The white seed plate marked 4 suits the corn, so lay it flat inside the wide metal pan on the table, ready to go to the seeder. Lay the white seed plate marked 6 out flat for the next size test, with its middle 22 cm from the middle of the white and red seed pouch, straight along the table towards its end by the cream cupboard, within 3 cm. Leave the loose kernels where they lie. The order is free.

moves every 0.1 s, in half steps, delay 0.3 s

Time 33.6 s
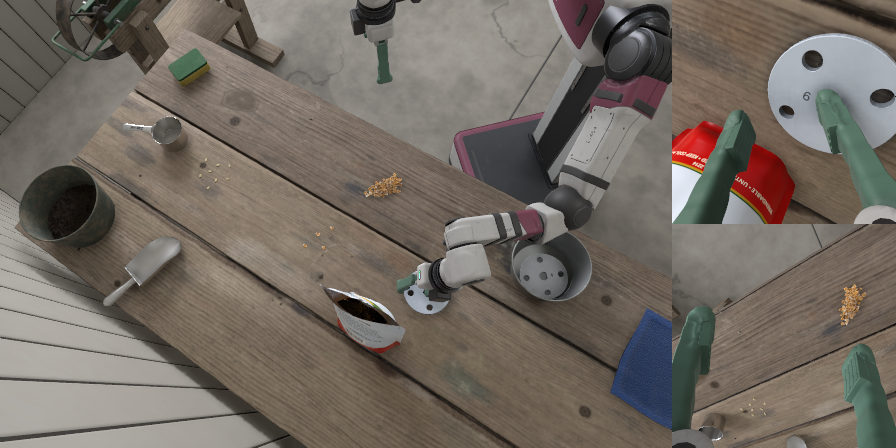C570 R499708412500600500520500402100e536672455 L518770305460592501592540496050e593733335

L539504441499480514500
L534504438498476517500
L526504434495474519500
L519504432495472519500
L509504433495474519500
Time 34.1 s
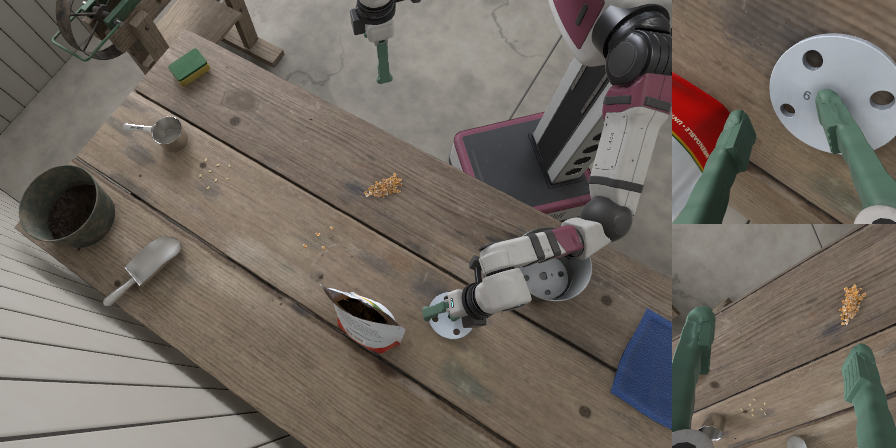C570 R500708412500600500520500402100e536672455 L530769290452588494587548510050e607728328

L503504432493474519500
L496504433491474518500
L493504435493476516500
L491504437492476515500
L491504440492476515500
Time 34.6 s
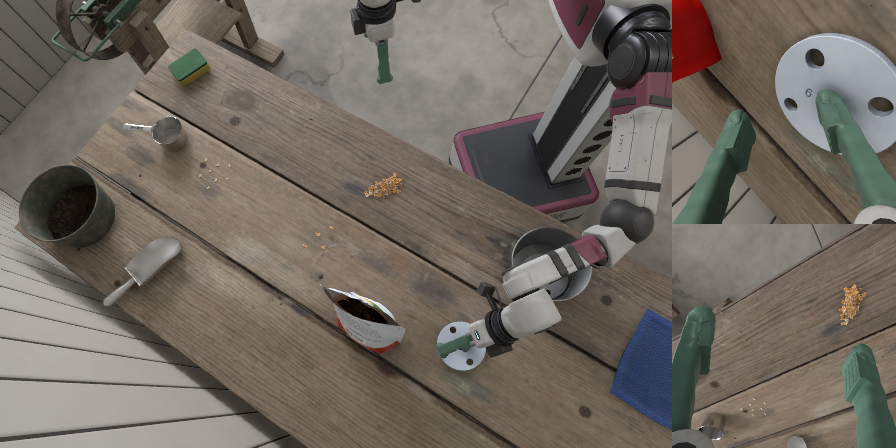C570 R499707412500600500521500402100e536672455 L533768271441577477572564527050e610727327

L493506451493480514500
L495506465495486509500
L497508481
hold
hold
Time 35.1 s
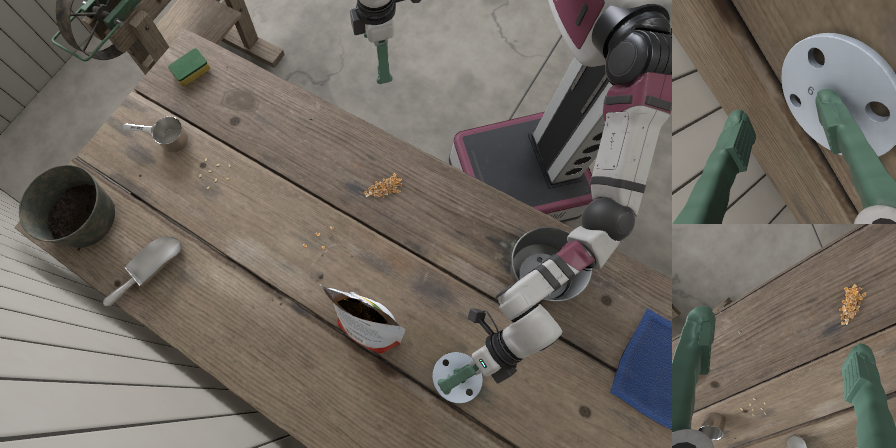C570 R499708412500600500520500402100e536672455 L531767257437566460556575536050e602727329

hold
L500488497500500500503
L504466499500500500521
L516438500
L529420504500500500539
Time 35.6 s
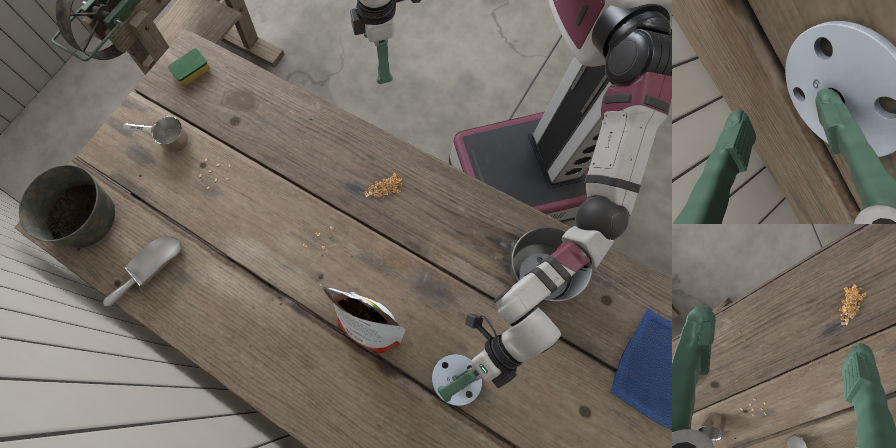C570 R499708412500600500520500402100e536672455 L531767255437566458555575536051e601727329

L536412506
L535416505500500500540
L527434504500502500534
L517456504
L507478502
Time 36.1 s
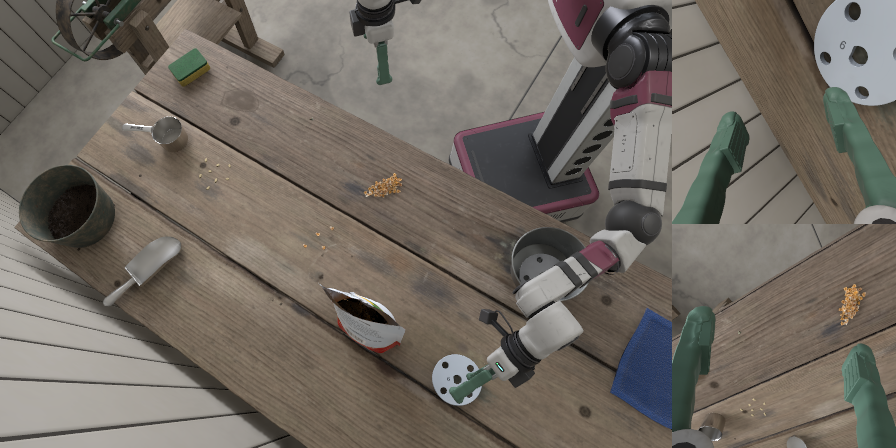C570 R500708412500600500521500402100e536672455 L538748255438566458554576536070e616716323

hold
L500498500
hold
hold
hold
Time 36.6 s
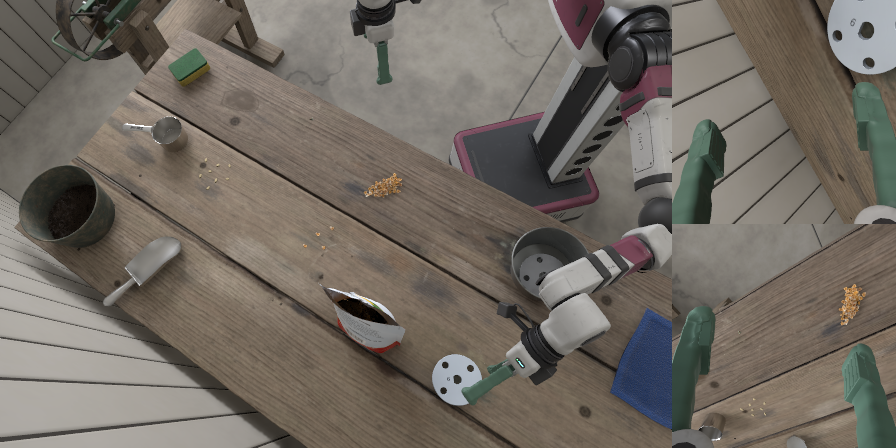C570 R499708412500600500520500402100e536672455 L541739256437566458555575536100e620710322

hold
hold
hold
hold
hold
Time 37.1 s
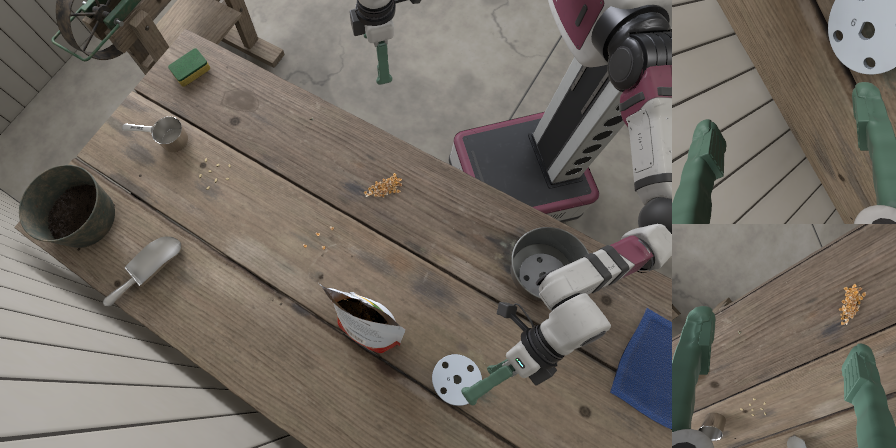C570 R499708412500600500520500402100e536672455 L541739256437566458555576536100e620710322

hold
hold
hold
hold
hold
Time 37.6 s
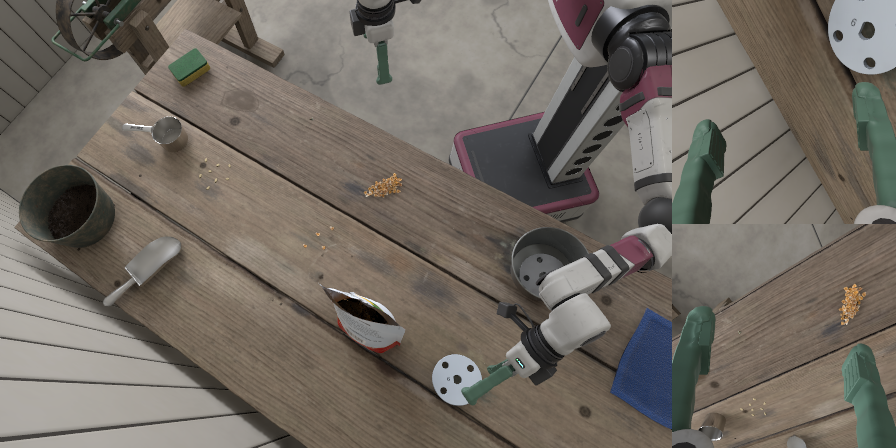C570 R499708412500600500520500402100e536672455 L541739256437566458555575536100e620710322

done
